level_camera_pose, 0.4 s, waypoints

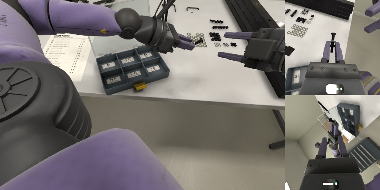R 189 200 256, -53 42 73, -12 82 -56, 30. L 128 248 327, 91 39 13, 15 0 -99, 13. Camera 405, 0 85 53, 100 0 0
R547550314447542573488582444030 L532562332591539513515500401013

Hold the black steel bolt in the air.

R544553319447542573486581443030 L530560331581558499497502400000
